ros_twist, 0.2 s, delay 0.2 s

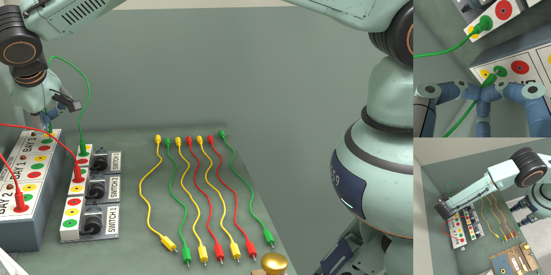R 643 -179 111, 0 -58 -82, 90 36 -25, 1, tips 0 -9 133, 6 3 130, -7 6 134. Base. Camera 455 749 483, -14 -90 -42, -99 15 0

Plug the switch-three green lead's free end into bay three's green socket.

twist: {linear: {x: 0.013, y: -0.016, z: -0.016}, angular: {x: 0.00, y: 0.00, z: 0.00}}
gripper: {position: 0.000}
thumb: {thumb_x: 0.000, thumb_y: 0.000, thumb_z: 0.000}
index: {index_x: 0.000, index_y: 0.000, index_z: 0.000}
middle: {middle_x: 0.000, middle_y: 0.000, middle_z: 0.000}
cmd_vel: {linear: {x: 0.000, y: 0.000}, angular: {z: 0.00}}
